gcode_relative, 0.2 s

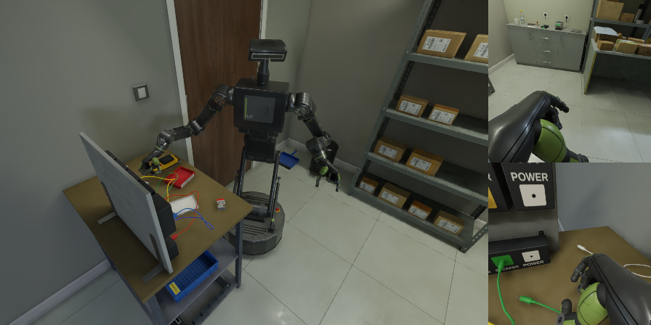R 431 -503 90, 49 25 -83, 46 -89 0, 18, tips 17 24 106, 17 70 108, 6 43 74, -10 40 66, -21 39 60. L 351 396 140, 66 -7 -75, -11 -99 0, 54, tips 15 0 125, 15 -94 126, 7 -44 74, -10 -40 66, -21 -39 59. Base. Camera 1267 158 909, -79 -15 -60, -21 98 3

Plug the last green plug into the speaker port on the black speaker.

T1 G91 G1 X9.2 Y1.4 Z-3.5 A0.2 B-0.6 C0.9 S17.0
T1 M100 (thumb) -0.3 1.1 -0.3
T1 M100 (index) 0.0 -2.9 -0.6
T2 G91 G1 X0.0 Y0.0 Z0.0 A0.0 B0.0 C0.0 S54.3
